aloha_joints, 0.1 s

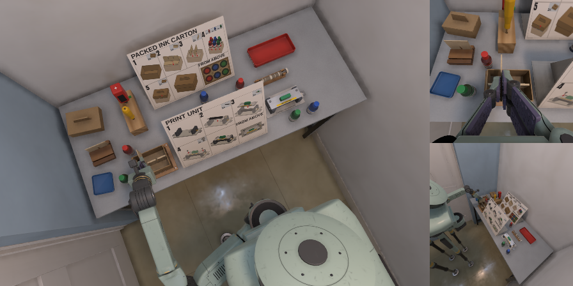R joints -112 93 67 117 80 71 -6, 612 331 180, 62 -2 -79, -2 -100 1, 2. Torso joints 618. Base. Camera 335 146 1295, 20 -10 -97, -43 -90 0
[-1.959, 1.623, 1.172, 2.035, 1.396, 1.236, -0.113, 0.02, 0.618, 0.000, 0.000, 0.000]

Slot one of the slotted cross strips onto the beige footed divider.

[-1.986, 1.585, 1.184, 2.073, 1.429, 1.197, -0.112, 0.00, 0.618, 0.000, 0.000, 0.000]
